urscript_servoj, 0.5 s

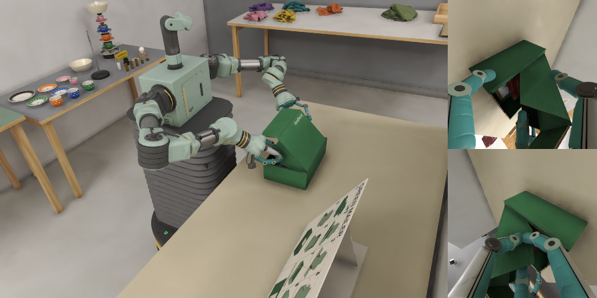R joints 102 52 -109 129 -153 52 107, 538 -123 118, 66 45 -61, -75 46 -48, 2, tips 0 -5 146, 6 5 146, -13 6 149. L joints 71 53 -70 132 -152 73 80, 520 123 118, 64 -46 -61, 76 43 48, 100, tips 0 58 146, 51 -29 147, -50 -29 146. Torso joints 237. Base. Camera 900 -1060 878, -44 69 -58, 87 49 -8
servoj([1.7744, 0.9016, -1.9058, 2.2518, -2.6754, 0.9149, 1.8619]) # right
rq_move(251) # right
set_thumb([0.000, -0.005, 0.146]) # right
set_index([0.006, 0.005, 0.146]) # right
set_middle([-0.013, 0.006, 0.149]) # right
servoj([1.2425, 0.9231, -1.2244, 2.3079, -2.6525, 1.2761, 1.3895]) # left
rq_move(75) # left
set_thumb([0.000, 0.058, 0.146]) # left
set_index([0.051, -0.029, 0.147]) # left
set_middle([-0.050, -0.029, 0.146]) # left
set_torso([0.237])
set_base([0.000, 0.000, 0.0000])

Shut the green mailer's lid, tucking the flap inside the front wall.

servoj([1.7720, 0.8972, -1.9086, 2.2434, -2.6737, 0.9108, 1.8580]) # right
rq_move(255) # right
set_thumb([0.000, 0.000, 0.143]) # right
set_index([0.000, 0.000, 0.143]) # right
set_middle([-0.001, 0.000, 0.143]) # right
servoj([1.2171, 1.1182, -1.1807, 2.3109, -2.3972, 1.0614, 1.2487]) # left
set_index([0.051, -0.030, 0.147]) # left
set_base([0.000, 0.000, -0.0001])
